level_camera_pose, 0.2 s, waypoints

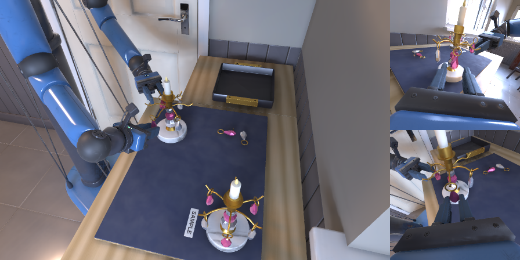R -136 556 559, 44 50 74, 86 0 -51, 21. L -138 574 743, 45 7 -89, -89 0 -45, 38. Base. Camera 668, 0 71 71, 100 0 0
R466639390544550574586500449021 L465644436545507411411500455038 B500500500

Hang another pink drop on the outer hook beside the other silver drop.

R466641392544550574586500449000
